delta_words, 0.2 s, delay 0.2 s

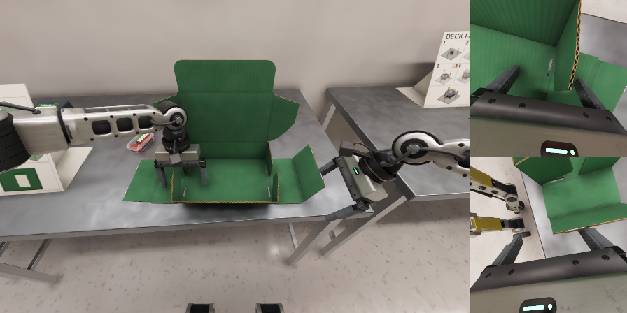R 231 419 244, -48 87 3, 1 -3 100, 110. L -154 462 310, 0 96 -28, -100 0 -1, 110. Base. Head 0 48. Camera 479, 0 74 67, 100 0 0

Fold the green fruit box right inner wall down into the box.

R left 43 up 38 near 7 tipaway 5 cw 2 tipright 8 L down 15 near 4 tipnear 2 ccw 1 open 1
